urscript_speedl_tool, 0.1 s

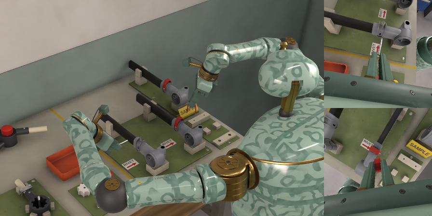R 161 1084 1543, -34 94 3, 8 0 100, 14. L -96 1132 1344, 52 72 46, 67 -1 -74, 6. Base. Camera 1249, 3 59 81, 100 -5 0

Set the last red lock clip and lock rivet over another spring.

speedl(in_tool([0.147, -0.102, 0.053, 0.25, 0.00, -0.65]), a=5) # right
rq_move(254) # right
speedl(in_tool([0.000, 0.000, 0.000, 0.00, 0.00, 0.00]), a=5) # left
rq_move(255) # left
set_base([0.000, 0.000, 0.00])
